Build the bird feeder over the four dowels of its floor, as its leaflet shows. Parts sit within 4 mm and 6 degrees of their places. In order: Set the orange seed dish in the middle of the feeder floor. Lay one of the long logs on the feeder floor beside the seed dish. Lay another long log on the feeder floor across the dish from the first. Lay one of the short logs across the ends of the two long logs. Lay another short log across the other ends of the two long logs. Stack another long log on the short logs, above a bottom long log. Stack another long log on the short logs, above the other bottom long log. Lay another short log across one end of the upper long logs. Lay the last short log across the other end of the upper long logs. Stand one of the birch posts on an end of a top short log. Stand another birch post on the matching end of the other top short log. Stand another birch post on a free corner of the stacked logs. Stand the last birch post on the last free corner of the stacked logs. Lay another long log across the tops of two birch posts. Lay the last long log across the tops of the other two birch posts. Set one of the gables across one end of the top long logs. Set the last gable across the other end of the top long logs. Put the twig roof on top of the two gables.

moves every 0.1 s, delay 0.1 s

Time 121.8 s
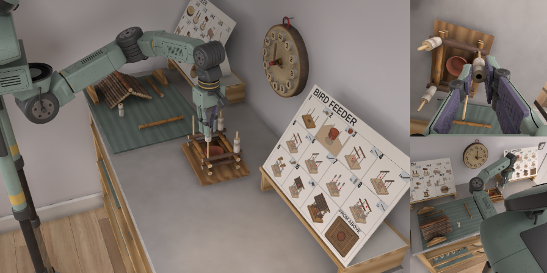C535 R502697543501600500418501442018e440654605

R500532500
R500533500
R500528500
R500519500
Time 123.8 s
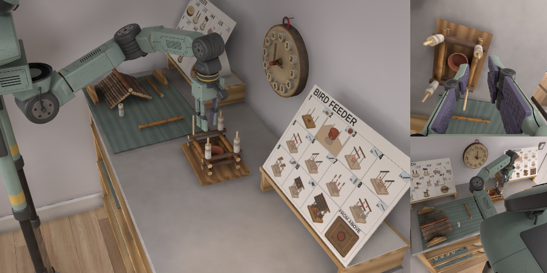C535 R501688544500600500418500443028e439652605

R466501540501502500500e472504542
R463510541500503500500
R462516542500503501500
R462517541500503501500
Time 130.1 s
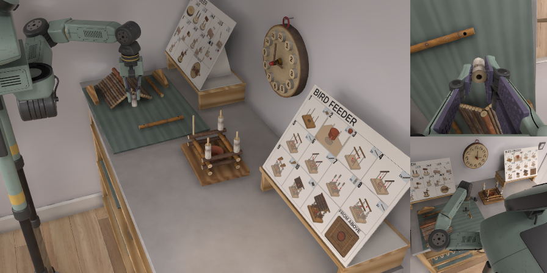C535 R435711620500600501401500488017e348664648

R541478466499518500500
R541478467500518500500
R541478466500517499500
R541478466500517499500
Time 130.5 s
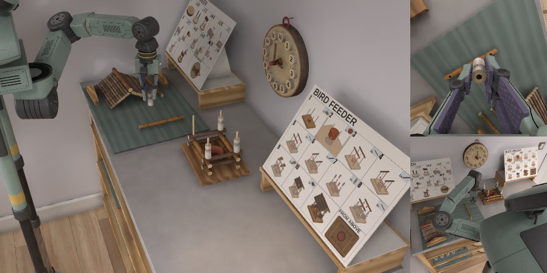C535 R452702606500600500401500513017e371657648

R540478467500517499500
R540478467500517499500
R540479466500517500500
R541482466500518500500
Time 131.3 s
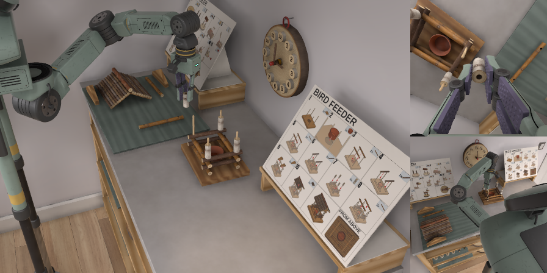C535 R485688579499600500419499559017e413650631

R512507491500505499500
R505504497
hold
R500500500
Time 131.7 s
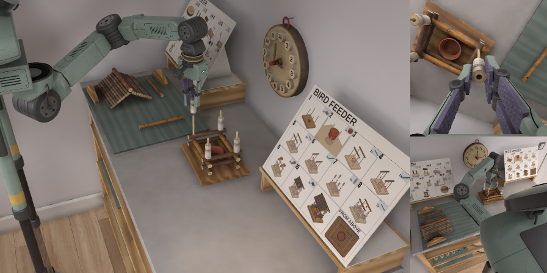C535 R490690575500600500423500564017e419652627

hold
R500501500
R500504500
R500508500501500501500
R500510500
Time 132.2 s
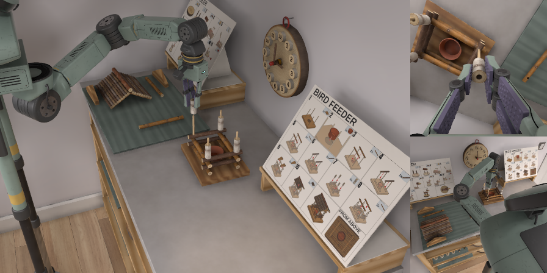C535 R490691575500600500423500564017e419652628

R500511500
R500514500
R500519500
R500527500
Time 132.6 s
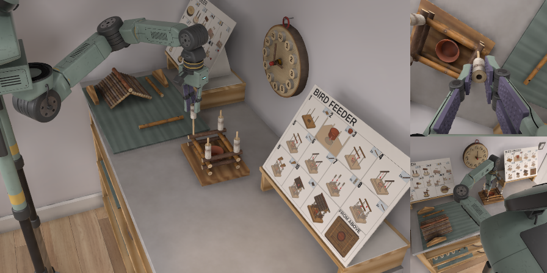C535 R490697575499600501423499564017e420654628

R500532500
R500531500
R499526500
R500517500
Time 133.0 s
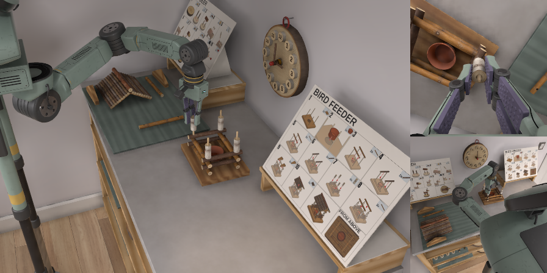C535 R490709575499600501423499564017e420660630

R500511500
R500505500
hold
hold
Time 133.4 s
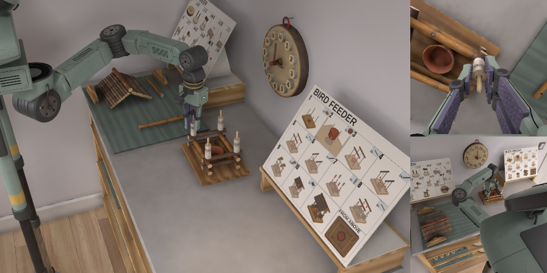C535 R490713575499600501423499564017e420662631

hold
R500500500500500500510
hold
hold
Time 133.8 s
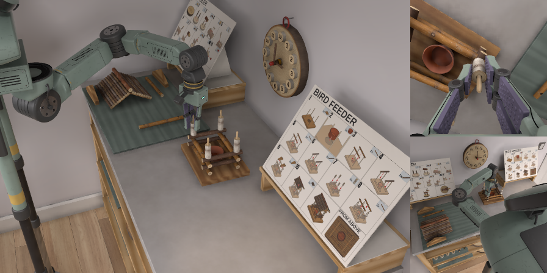C535 R490713575499600501423499564021e420662631

hold
R500496500
R501489500
R501476500
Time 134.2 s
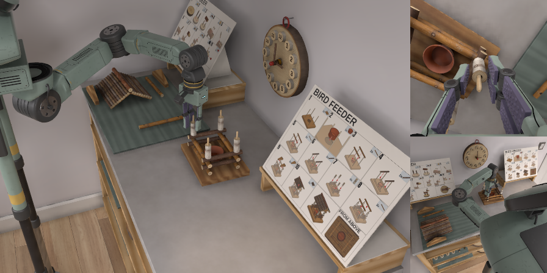C535 R490712575499600501423499564027e420662631

R500462500
R499452500
R499448500
R493458507500502500500
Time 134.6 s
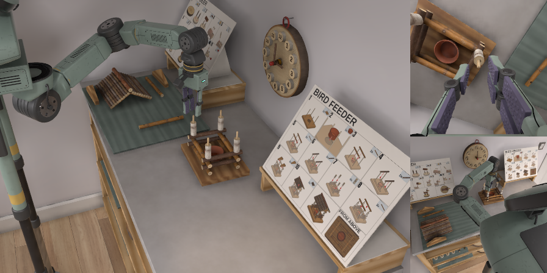C535 R490696575500600501423499564028e420655629

R482477519500506500500
R474499529500509500503
R471519533500510500500
R471532532499510500500
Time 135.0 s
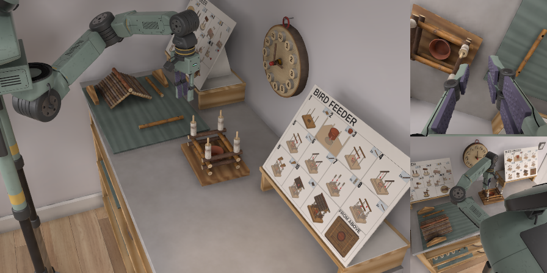C535 R482688584500600501429500570030e413652632

R473536529499509501500e465520525
R474537528500509501500e462507519
R473538528500509501500e460508518
R474537528500508500500
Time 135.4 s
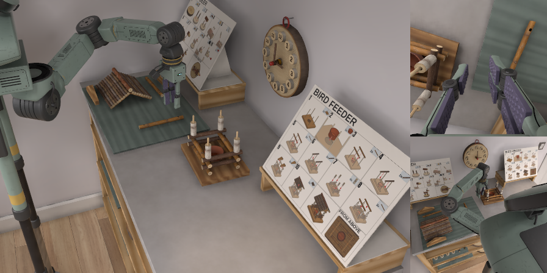C535 R471704596500600500439500579031e398659643

R474539529500508500500
R474539528500509500500
R474538528500509500500
R476534525500508500500
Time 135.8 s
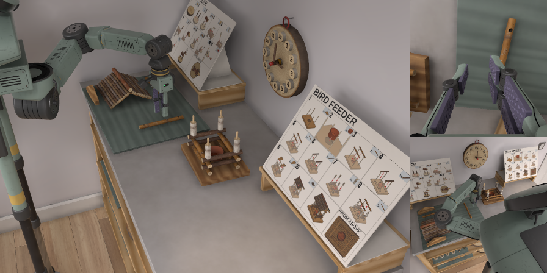C535 R460720608501600500450500586031e382668649

R480528521500506501500
R485521516500505501500
R491514510500503500500
R495508506500502500500
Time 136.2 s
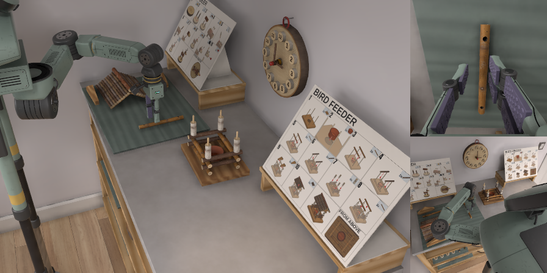C535 R452731616500600500457500590031e370676652

hold
hold
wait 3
R500500501
hold
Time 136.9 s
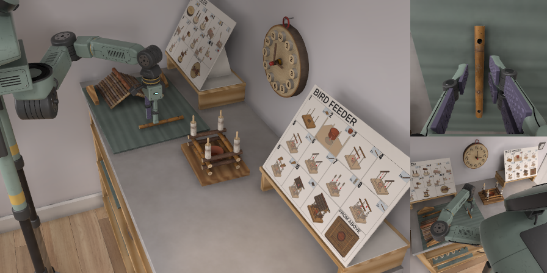C535 R451732617500600500458500591031e368677652

hold
hold
R500504500
R500508501
R500511501
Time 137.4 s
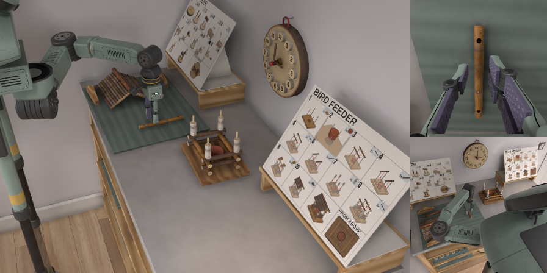C535 R451733617500600500458500591031e368678652

R500512500
R500510500
R500506500
hold
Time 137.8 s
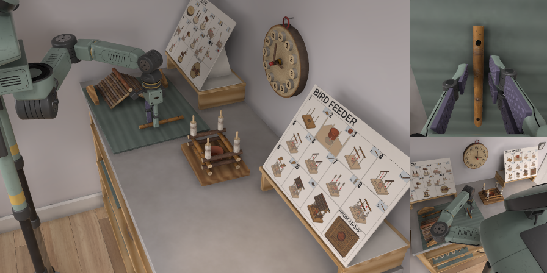C535 R451737617500600499458500591031e368680652

hold
R500500500500500500478
hold
R500501500
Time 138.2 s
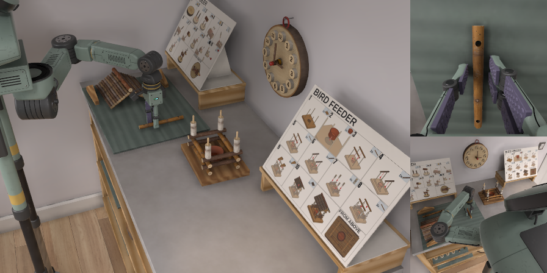C535 R451738617500600500458500591029e368680652

hold
hold
hold
hold
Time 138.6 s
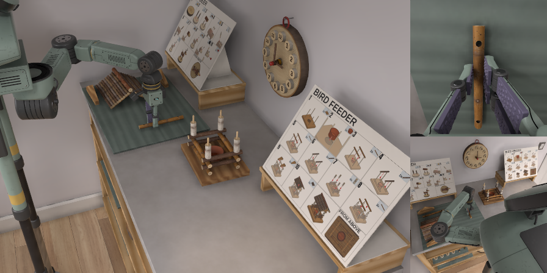C535 R451738617500600500458500591014e368680652

hold
R500492499500499500500
R502482498500498500500
R509469493500494500500
R517460487500490500500
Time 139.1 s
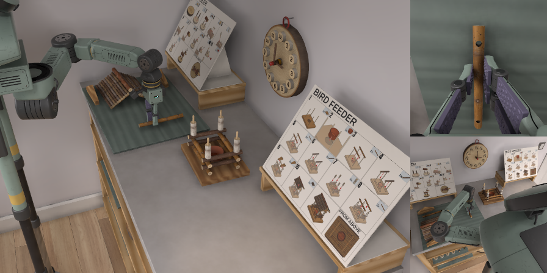C535 R451734617500600500457500590014e368678652

R525459481501486500500
R530464476500482500500
R532466474500480500500
R532467474500481500500
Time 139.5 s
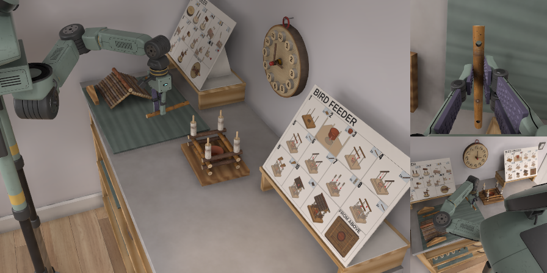C535 R461718609500600500440500580014e381668650

R532467475500481500500
R532467475500481499500
R531468475500481499500
R532468474500481499500
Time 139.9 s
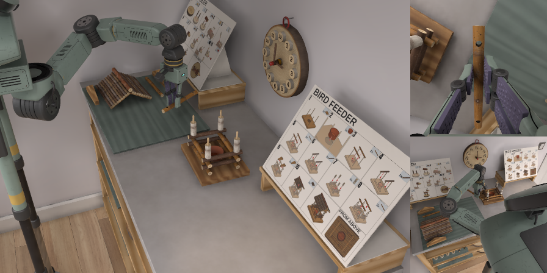C535 R474704599500600500420500561014e397657643

R532473474500481500500
R532479474500480500500
R531488475500480499500
R532495475500481499500
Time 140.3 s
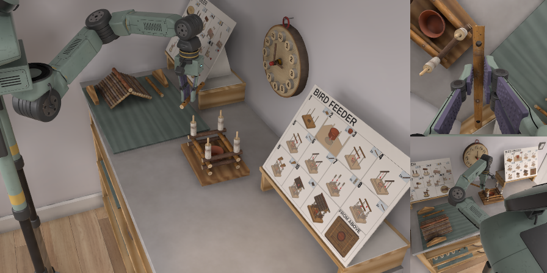C535 R488693588499600500407499536014e411649632

R532501475500481499500
R532503475500481499500
R531503475500481499500
R531503475500481499500
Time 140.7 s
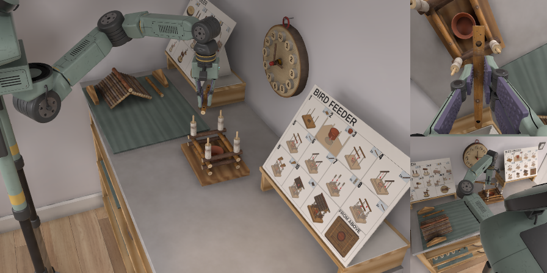C535 R501692577499600500400499508014e424647621

R532506474501481499500
R532508475501481499500
R528509478500483499500
R523509482500486499500
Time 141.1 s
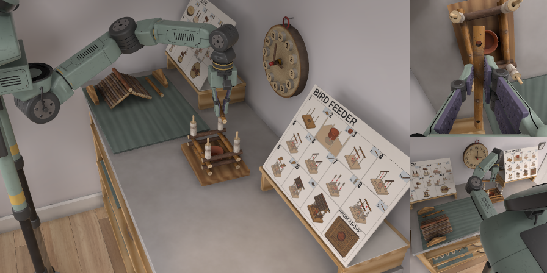C535 R514694567499600500402500481014e435648607

R515507489500491499500
R510505493500494500500
hold
hold
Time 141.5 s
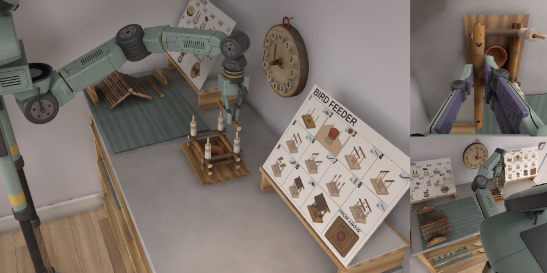C535 R521697561500600500406500466014e441651599

R500500500500500499500
hold
hold
R500503500
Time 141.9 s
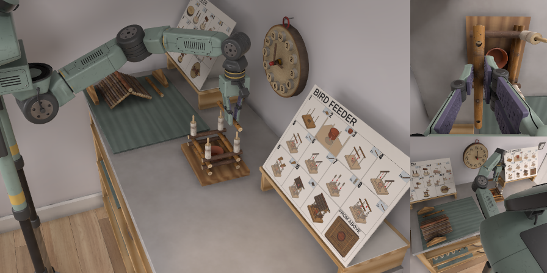C535 R522697561500600500406500465014e441651599

R500508499
R500511500
R500512500
R500515500
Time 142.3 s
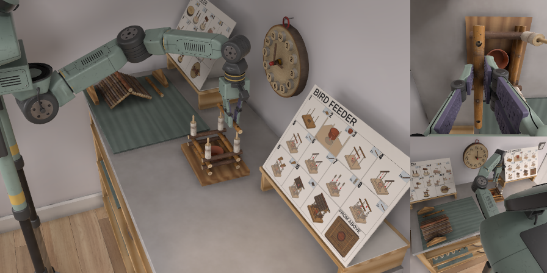C535 R522700561500600500406500465014e441652600

R500517500
R500515500
R500511500
R500505500500501500500
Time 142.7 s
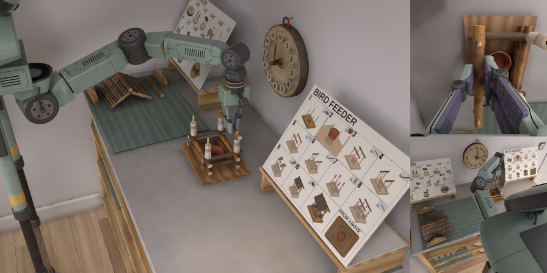C535 R522706561500600500406500465014e442654602

hold
hold
R500501500500500500510
R500501500500500500507
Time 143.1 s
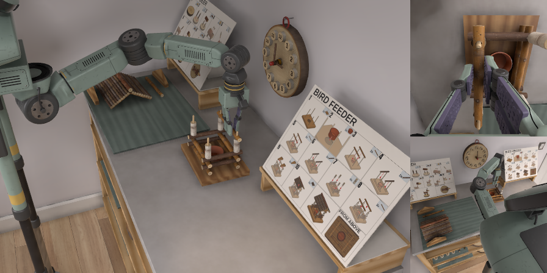C535 R522707561500600500406500466014e442655602

hold
hold
R500498500
R500491500
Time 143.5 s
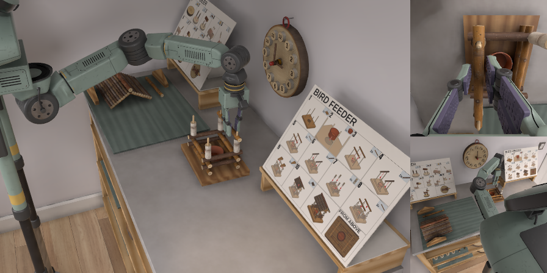C535 R522707561500600500406500466021e442655602

R500481500
R499466502
R495458507
R487464522500499500500
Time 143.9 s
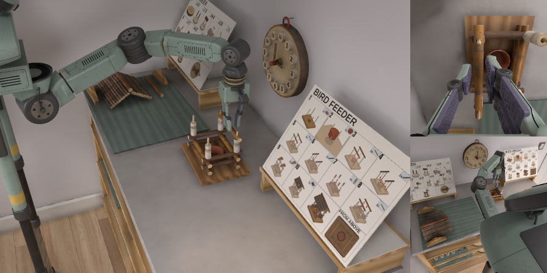C535 R522700561500600500406500466021e441652600

R478480538500499500510
R473495548500498501500
R471504549e467493540
R472509547500499501500
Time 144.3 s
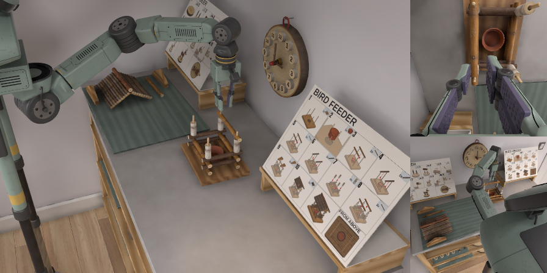C535 R514690575500600500407500464026e432646610

R471511549500499501500e467506538
R472512547500498500500e470516537
R472515547
R473516547500499501500
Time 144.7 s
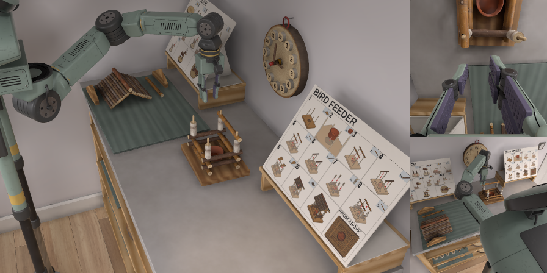C535 R502694594500600500407500462031e418648626

R472517547500499501500
R473517546500498501500
R473518546
R473518547
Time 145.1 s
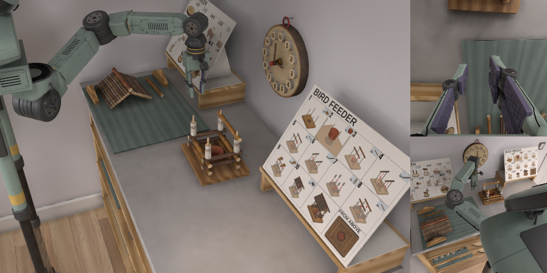C535 R490701614500600500408500460031e404653638

R473517546500499500500
R472517546500498500500
R472517547
R473517546500499500500
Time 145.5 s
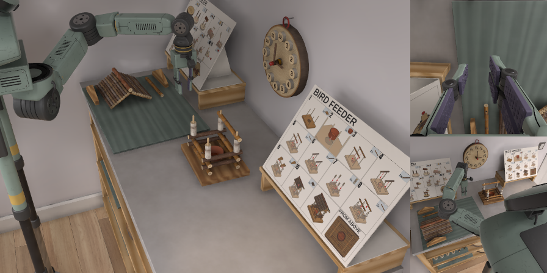C535 R479709633500600500409500459031e389657645

R473517546500498501500
R473517546e474506506
R473517546501499500500e474503504
R472517547501499500500e475506504
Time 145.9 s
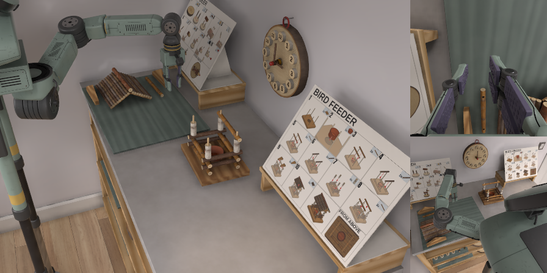C535 R467716652500600499410500457031e377661649

R473518547500498500500e478511504
R473518547
R473517545
R477514538501499500500
